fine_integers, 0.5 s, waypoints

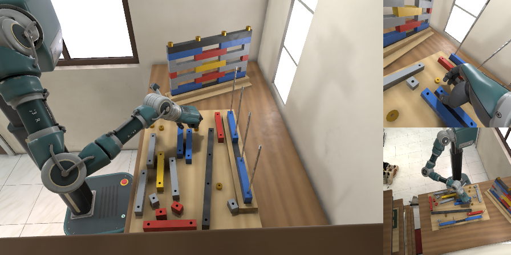R 506 -105 84, 3 24 -97, 97 21 8, 33, tips 15 23 124, 24 71 126, 6 70 125, -10 40 66, -21 39 60. Base. Camera 417 -797 743, 11 71 -70, 99 -17 -2
50639,-10474,8422,-18696,-23356,-3148,3285,1462,2278,12424,2425,7081,12565,582,7046,12527,-959,3998,6583,-2097,3872,5990,0,0,0

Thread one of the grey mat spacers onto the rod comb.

48145,-2387,7916,-20801,-19191,-4486,3289,1449,2292,12424,2424,7095,12566,579,7011,12522,-962,4005,6583,-2072,3864,5993,9,6,-1
